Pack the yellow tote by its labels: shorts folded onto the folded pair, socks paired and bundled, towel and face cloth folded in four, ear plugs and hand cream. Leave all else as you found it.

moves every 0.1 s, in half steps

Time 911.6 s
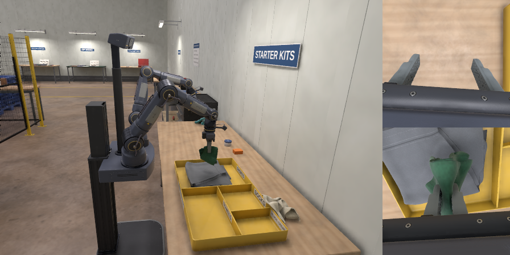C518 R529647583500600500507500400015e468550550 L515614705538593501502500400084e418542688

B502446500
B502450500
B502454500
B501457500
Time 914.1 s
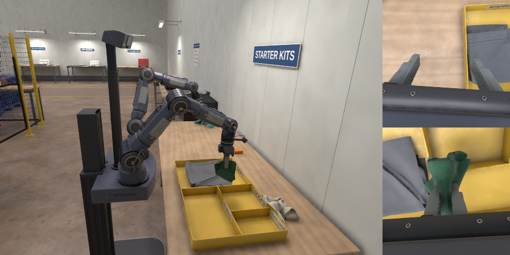C518 R549649540499600500510500400015e485556508 L524614660538593501502500400084e427542643

R549514502500494498500
R545518501
R537522502502494500500
R531524503502494500500
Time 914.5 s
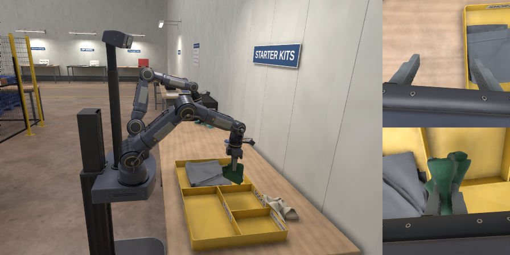C518 R559653540499600500514500401015e492564511 L524614660538593501502500400084e427542643

R524526500502496500500
R520530501506498499500
R516538501508500499500
R514544502506500499500
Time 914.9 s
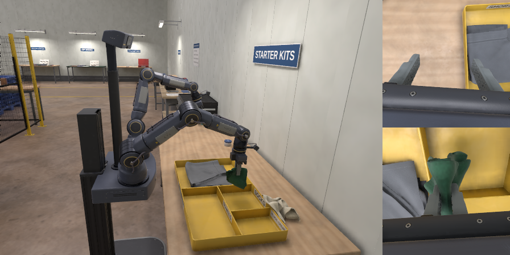C518 R564660541499600504515504401015e497570511 L524614660538593501502500400084e427542643

R511550502506498501500
R508550501508500501500
R504540499
R500526500504500499500
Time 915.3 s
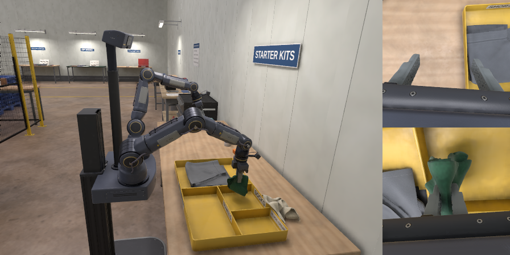C518 R566671541499600508515508401015e502577511 L524614660537593501502500400084e427542643

hold
R496502499
hold
hold
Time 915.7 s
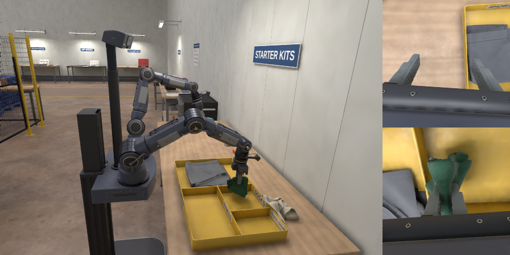C518 R566672541499600509515509402015e502577510 L524614660538593501502500400084e427542643

hold
hold
R498498500500498500500
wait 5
R498502500502500500500
R500506500504500501500
